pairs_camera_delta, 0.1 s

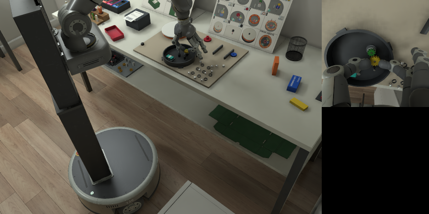R 145 -316 1605, 15 70 69, 88 23 -42, 16, tips 0 -22 158, 30 98 175, 0 18 160, -30 95 176. Base. Camera 1847, -9 -69 -72

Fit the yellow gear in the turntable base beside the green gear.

position x=+1 y=+4 z=+4 grip=-15 thumb thumb_x=+0 thumb_y=+5 thumb_z=-3 index index_x=+0 index_y=+0 index_z=+0 middle middle_x=+0 middle_y=-8 middle_z=-4 ring ring_x=+0 ring_y=+0 ring_z=+0
